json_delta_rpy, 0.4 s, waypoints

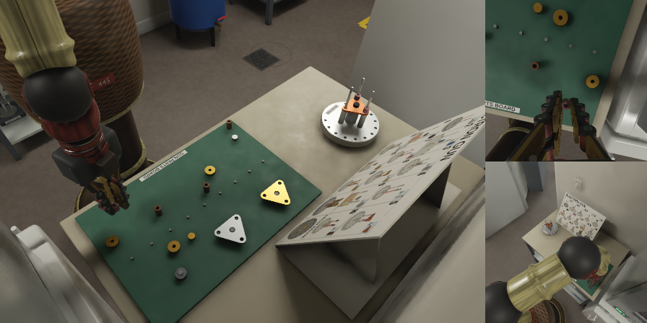R 502 -158 73, 0 0 -100, 29 -96 0, 11. Base. Camera 935 -236 666, -45 44 -78, 68 73 2

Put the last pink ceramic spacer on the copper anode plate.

{"arm": {"position": {"x": 35.6, "y": 139.6, "z": 35.0}, "rotation": {"roll": 0.1, "pitch": 0.2, "yaw": 15.8}, "grip": 0.00}, "base": {"forward": 0.2, "left": 0.0, "turn_left": 0.0}}
